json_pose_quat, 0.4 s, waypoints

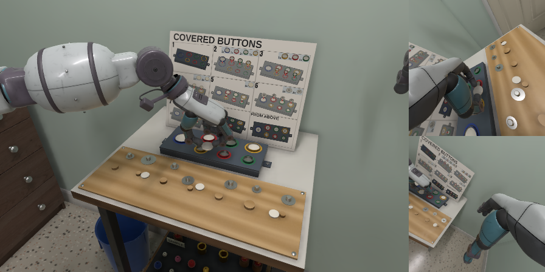R 663 -412 326, 0 0 -100, 100 0 0, 119, tips 21 -14 152, 30 130 154, 6 130 155. L 858 -63 52, 14 0 -99, -23 97 -4, 12, tips 25 -34 134, 26 -78 136, 9 -55 82. Camera 283 -259 486, 78 28 -55, 33 -94 -1
{"right": {"position": [0.663, -0.412, 0.326], "rotation": [0.001, 0.707, 0.707, -0.001], "gripper": 0.119, "thumb": [0.021, -0.014, 0.152], "index": [0.030, 0.130, 0.154], "middle": [0.006, 0.130, 0.155]}, "left": {"position": [0.858, -0.063, 0.052], "rotation": [0.072, -0.118, 0.990, -0.009], "gripper": 0.012, "thumb": [0.025, -0.034, 0.134], "index": [0.026, -0.078, 0.136], "middle": [0.009, -0.055, 0.082]}}

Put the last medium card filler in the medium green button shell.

{"right": {"position": [0.663, -0.413, 0.325], "rotation": [0.000, 0.707, 0.707, 0.000]}, "left": {"position": [0.930, -0.102, 0.043], "rotation": [0.011, -0.106, 0.994, -0.006], "gripper": 0.000, "thumb": [0.025, -0.037, 0.132], "index": [0.027, -0.074, 0.134], "middle": [0.009, -0.054, 0.082]}}
